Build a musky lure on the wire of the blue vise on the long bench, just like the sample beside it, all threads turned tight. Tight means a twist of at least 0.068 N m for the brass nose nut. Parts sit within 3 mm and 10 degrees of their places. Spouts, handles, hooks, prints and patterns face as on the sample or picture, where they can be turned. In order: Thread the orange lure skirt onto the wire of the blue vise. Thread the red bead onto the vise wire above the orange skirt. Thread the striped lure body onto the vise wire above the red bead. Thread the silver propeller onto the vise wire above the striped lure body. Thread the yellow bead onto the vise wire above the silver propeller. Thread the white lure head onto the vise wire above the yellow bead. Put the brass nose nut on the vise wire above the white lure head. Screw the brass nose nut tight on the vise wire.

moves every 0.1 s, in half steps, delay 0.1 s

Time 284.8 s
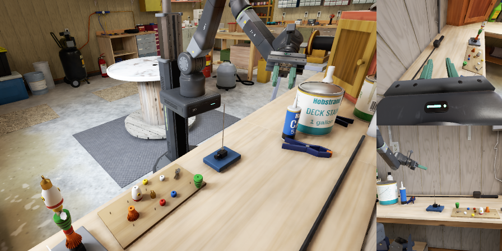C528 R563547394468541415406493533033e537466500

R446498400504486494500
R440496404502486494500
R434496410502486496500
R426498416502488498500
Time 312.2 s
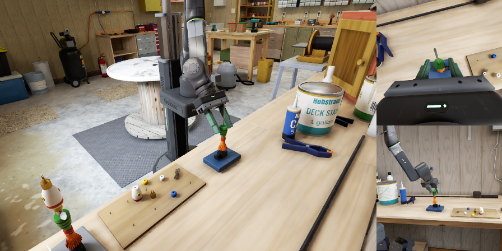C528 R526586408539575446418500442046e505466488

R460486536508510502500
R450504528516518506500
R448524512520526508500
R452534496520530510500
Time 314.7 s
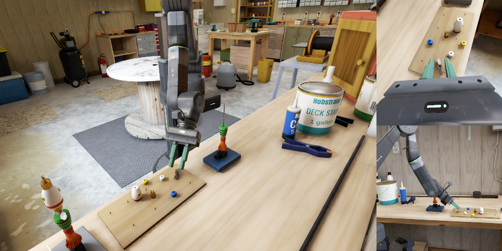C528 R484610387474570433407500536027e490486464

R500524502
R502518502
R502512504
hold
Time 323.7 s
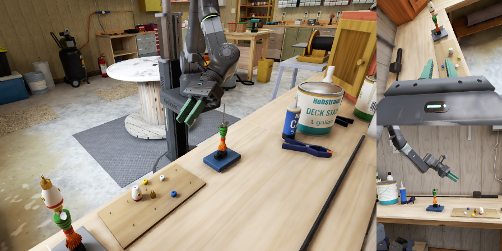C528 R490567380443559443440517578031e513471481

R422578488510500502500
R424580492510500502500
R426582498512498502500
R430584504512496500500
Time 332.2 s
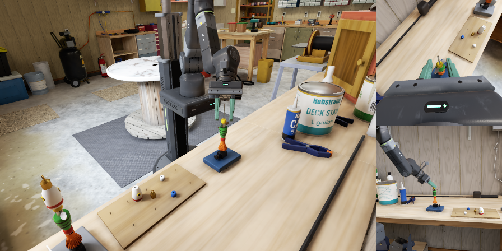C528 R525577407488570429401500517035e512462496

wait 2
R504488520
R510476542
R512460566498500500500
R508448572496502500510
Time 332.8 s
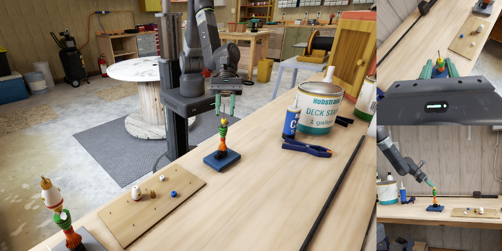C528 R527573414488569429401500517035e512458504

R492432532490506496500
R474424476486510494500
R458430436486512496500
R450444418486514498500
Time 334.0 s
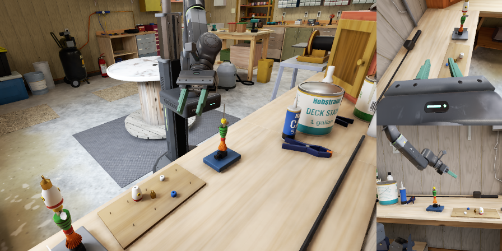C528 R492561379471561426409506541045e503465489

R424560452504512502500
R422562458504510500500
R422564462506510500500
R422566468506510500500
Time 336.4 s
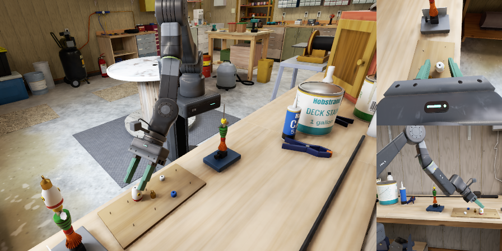C528 R455606363460569440417500556045e485496457

R500538504
R502526502
R502512502
hold
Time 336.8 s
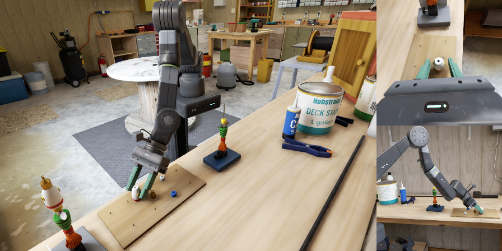C528 R455614363460569440417500556045e483501454

hold
R500496502500500500476
R500498502
hold
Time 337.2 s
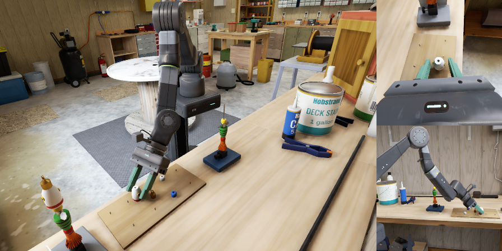C528 R455614363460569440417500556042e483501454

hold
hold
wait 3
R502474502
R504448502
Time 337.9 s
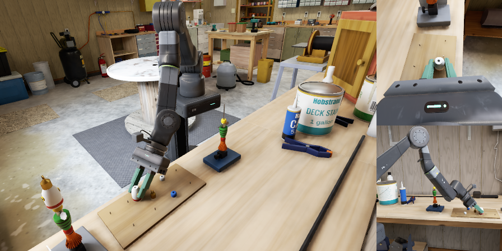C528 R455613363460569440417500556027e483500455

R516420506496500500500
R532408510494500502500
R554406516492498502500
R574416520494496502500
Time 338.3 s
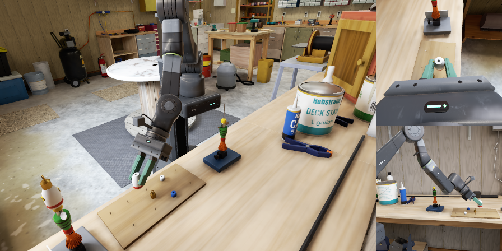C528 R460597364459567438417501556027e490488463

R582424524496494502500
R588430528498492500500
R588434534498492500500
R588438540498492500500
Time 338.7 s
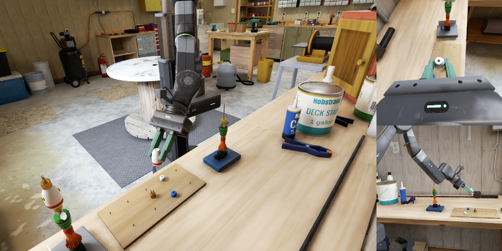C528 R478581369462565434414502551027e500477473

R588440546498492500500
R586442550500492500500
R584444556500490500500
R582446562500490498500
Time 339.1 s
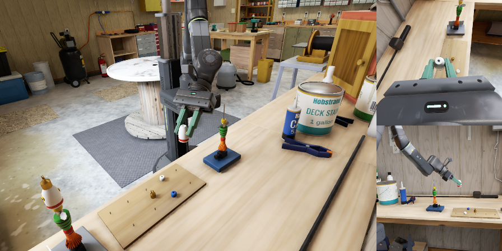C528 R497569379466565432411502546027e509467486

R578448568500490498500
R576454574502490498500
R572462582502490500500
R568468588504490500500
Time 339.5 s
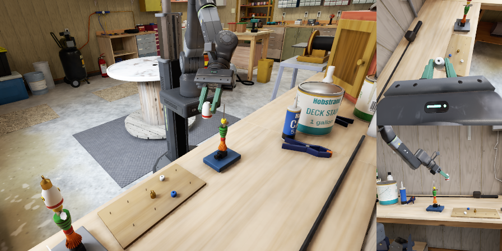C528 R513558393472565429408503539027e513459502

R560480592506490500500
R552490590508490500500
R536498572508492500500
R522502550506494500500
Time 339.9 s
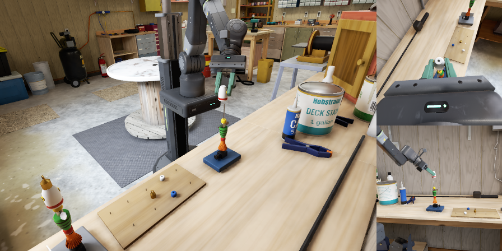C528 R526555412477568430405501532027e514454516

R510504526
R502502508502500500500
hold
hold
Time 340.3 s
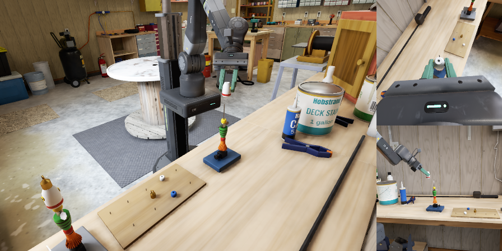C528 R528555417478569431405500530027e514454518

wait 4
R500500500
hold
hold
hold
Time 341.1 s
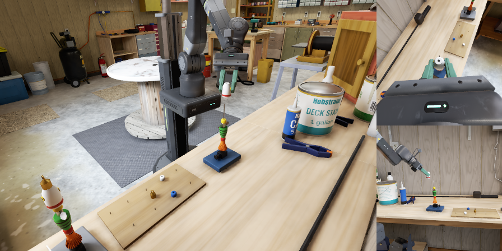C528 R528556416478570432405500531027e514454518

R494500484
R488502466
R486504460
R488504466
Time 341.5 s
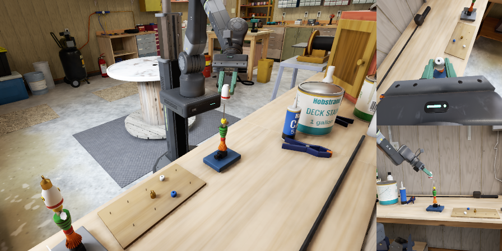C528 R526556410478570432405500531027e515455514

R492506478
R496510490
R500514498
R500518500
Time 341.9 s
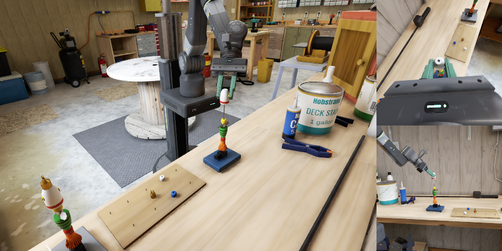C528 R525558407478570432405500531027e515456510

R498530502500508500500
R498542502500518500500
R500546502500524502500
R500542502500524500500
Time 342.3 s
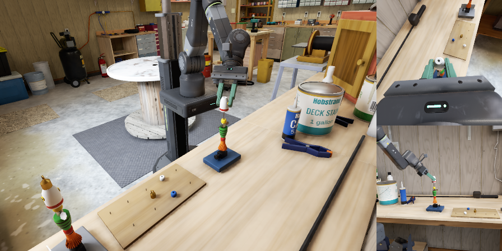C528 R524567407471570434409500541027e519460503

R498532502500524500500
R498522502500522500519
R500512502500514500500
hold
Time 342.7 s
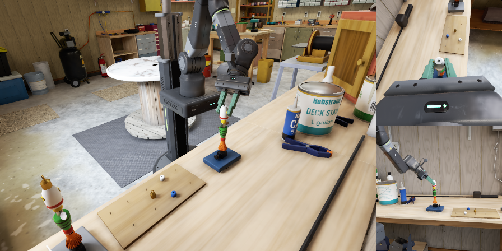C528 R524572407462570439415500553027e523463498

R498500502
hold
hold
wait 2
R510488516
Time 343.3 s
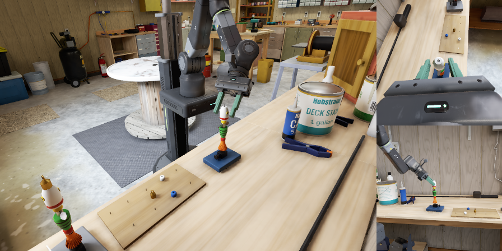C528 R524572407461570440416500554046e524463497

R516476528500502502482
R504466516504506504500
R480466488512510508500
R452478458518512508500
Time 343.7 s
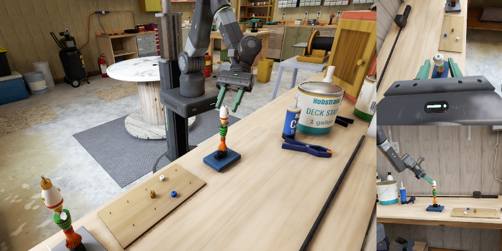C528 R525567410458570442417497556046e525461501

R432494438522514508500
R422504430524512504500
R422510432526510502500
R420518436528506498500
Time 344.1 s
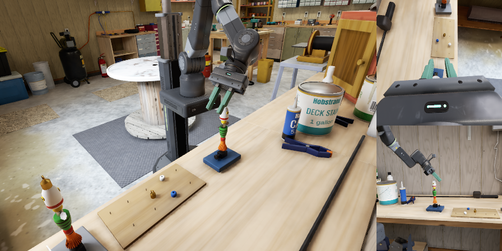C528 R511566397451577459423484562028e522467489

R422528440530504494500
R422536444530500488500
R424544446528496486500
R426550450526492482500
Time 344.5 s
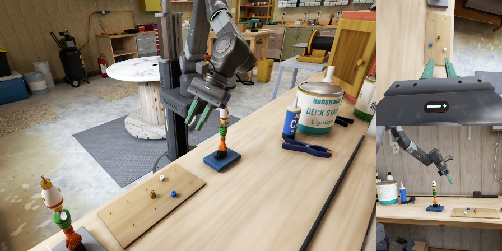C528 R497572385454586476423476559028e518475477

R430556454524490480500
R434562458522488478500
R436566460520486476500
R440568464516482472500
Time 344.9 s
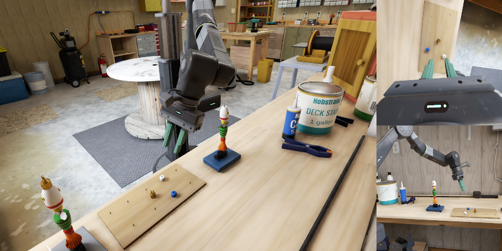C528 R481584375469594490416477549028e508488462

R446568470512480472500
R456568476510480472500
R468564482508480474500
R482552492504484480500
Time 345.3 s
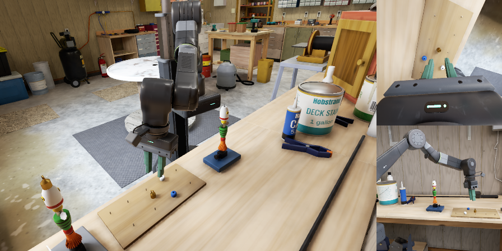C528 R469601367492600499406493534028e494507449

R494534498502488488500
R500516502
hold
hold
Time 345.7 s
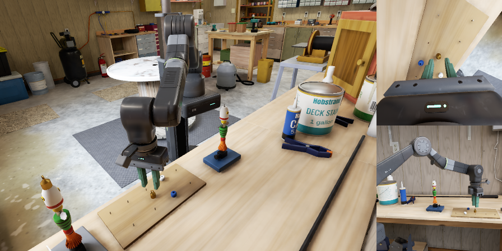C528 R467608366500600500404500527028e492512447

hold
hold
hold
R500496504
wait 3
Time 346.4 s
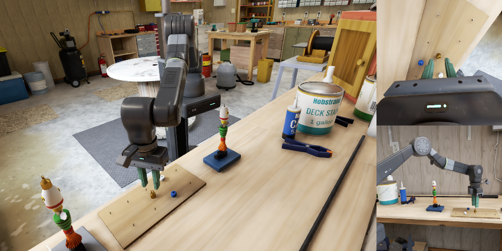C528 R467608366500600500404500527028e492511448

R502508502
R502520500
R502530500
R500532498
R500528500
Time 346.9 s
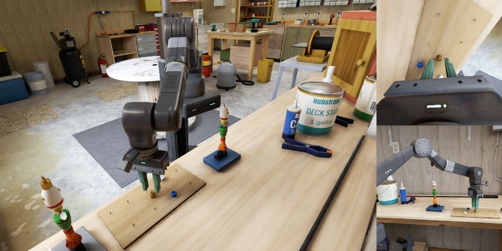C528 R468613366500600500404500527028e492515446

R500520500
hold
R502500502
R502498504500500500480
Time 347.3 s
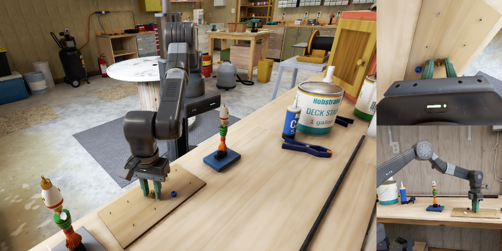C528 R467617365500600500404500527028e492517445

hold
R500498502
hold
hold
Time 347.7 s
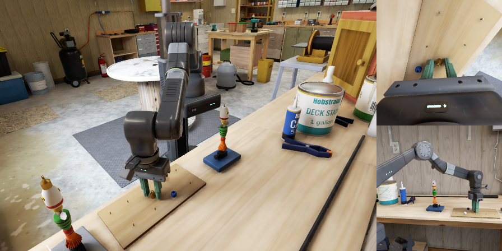C528 R468617365500600500404500527027e492517445

hold
hold
hold
R500476502
R502452504498498500500
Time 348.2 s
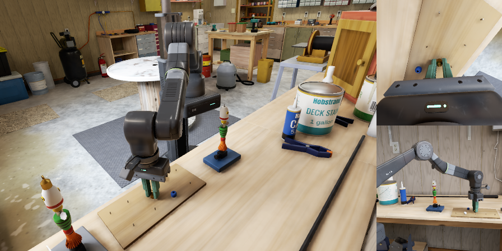C528 R468616365500600500404500527015e492516445

R512422506496496500500
R528406510496496500500
R546402516496492500500
R560410522496490500500
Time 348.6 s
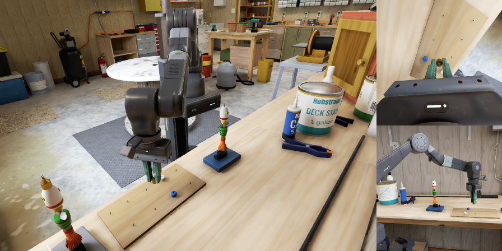C528 R473598367500600497403500523015e495503452

R570416526498488500500
R576420530498488500500
R576426536498486500500
R576428542498486500500
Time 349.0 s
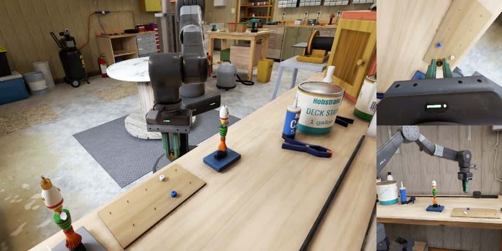C528 R489581373500600495401500514015e503489461

R574428546500486498500
R574430550500486498500
R572434556500486500500
R572438562500484500500
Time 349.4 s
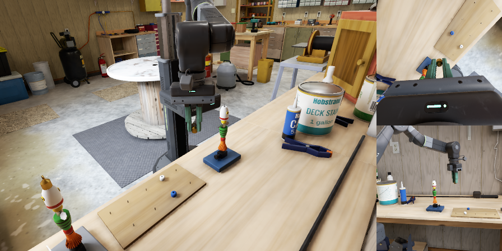C528 R502568381501600495400501505015e508480470

R570444570502484500500
R566452576502484500500
R562464582504484500500
R558474582506484500500
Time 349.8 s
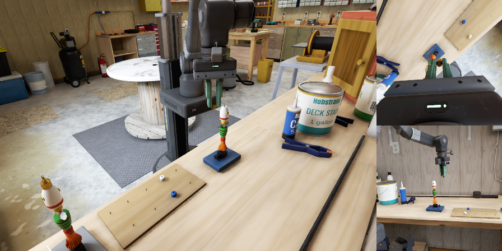C528 R517558396501600495400501493015e513469484

R544488566508488502500
R526496546506492502500
R512500524504496500500
hold
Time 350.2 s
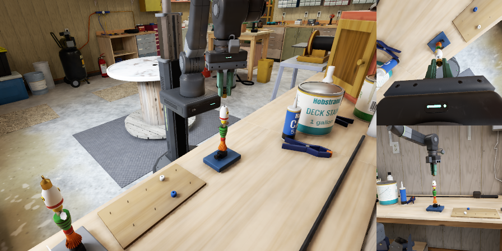C528 R525556408500600500401500485015e516463494

hold
hold
hold
R500508504
R500518504
